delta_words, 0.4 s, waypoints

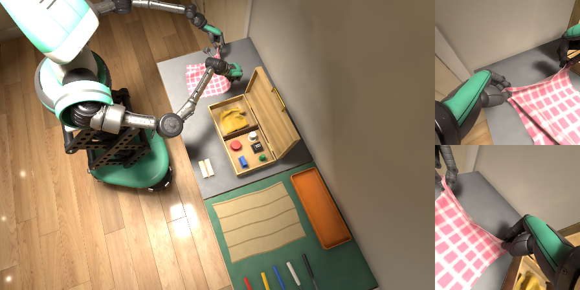R 74 1151 819, 0 100 -1, 86 0 52, 0, tips 15 39 124, 24 48 125, 6 45 124, -10 43 56, -22 42 51. L 0 1165 1009, 9 86 -50, -98 0 -17, 0, tips 18 -54 122, 25 -63 125, 7 -56 123, -10 -43 56, -22 -42 51. Base. Camera 1230, 0 93 38, 100 0 0

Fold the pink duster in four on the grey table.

R right 40 down 8 away 16 tipright 1t504535482i494484492m498485490r500500500l501499501 L right 38 down 8 away 16 tipaway 0t502474484i496518494m498511494r500501501l501501501 B500500500
